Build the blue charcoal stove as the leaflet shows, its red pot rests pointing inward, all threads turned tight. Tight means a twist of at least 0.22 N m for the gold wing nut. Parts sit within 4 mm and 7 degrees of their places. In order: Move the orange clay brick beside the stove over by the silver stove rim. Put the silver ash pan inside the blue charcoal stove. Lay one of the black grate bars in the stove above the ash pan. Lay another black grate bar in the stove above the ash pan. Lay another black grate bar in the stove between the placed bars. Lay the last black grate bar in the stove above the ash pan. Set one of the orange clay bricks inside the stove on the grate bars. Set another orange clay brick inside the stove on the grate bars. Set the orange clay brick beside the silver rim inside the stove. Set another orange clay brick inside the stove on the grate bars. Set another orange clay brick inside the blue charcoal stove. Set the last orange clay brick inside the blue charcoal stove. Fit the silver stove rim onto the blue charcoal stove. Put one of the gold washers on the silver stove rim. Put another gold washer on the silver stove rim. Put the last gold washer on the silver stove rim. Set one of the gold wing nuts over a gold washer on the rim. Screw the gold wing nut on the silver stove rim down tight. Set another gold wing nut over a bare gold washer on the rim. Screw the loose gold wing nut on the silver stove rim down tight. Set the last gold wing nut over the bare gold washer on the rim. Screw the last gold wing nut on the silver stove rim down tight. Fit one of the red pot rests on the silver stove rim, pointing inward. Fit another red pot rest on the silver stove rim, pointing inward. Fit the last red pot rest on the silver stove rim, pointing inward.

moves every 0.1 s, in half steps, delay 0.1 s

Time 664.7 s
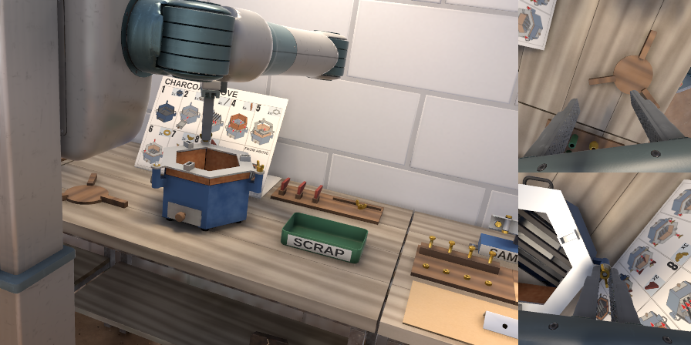C521 R474612596500600500486500599015e539540541 L398607587500600500514500401082e316515590

R501500496500586500500
R501498496500620500500
R501498496500636500500
R501498496500642500500e498508501
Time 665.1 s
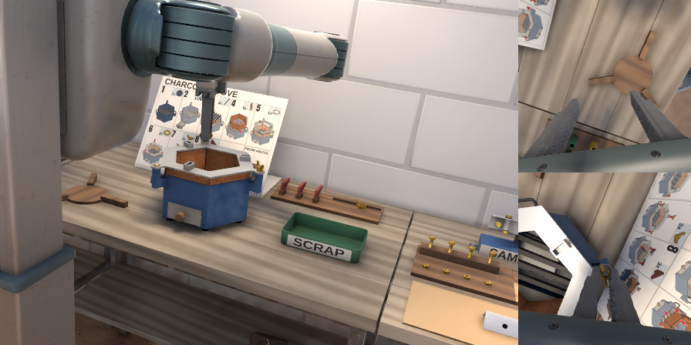C521 R474612596500600500520500598015e539541540 L397607587500600500514500401082e316515590

R501498496500644500500
R501498496500646500500
R501498496500646500500
R501498496500646500500
